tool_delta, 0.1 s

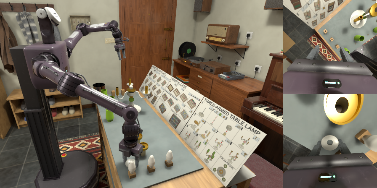R -44 686 663, 0 100 0, 91 0 -42, 57. L -168 343 1556, 19 98 -8, -39 0 -92, 70. Base. Camera 714, 1 41 91, 100 -1 0

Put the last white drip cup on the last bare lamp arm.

R501501499500500500491 L500500500 B500500500
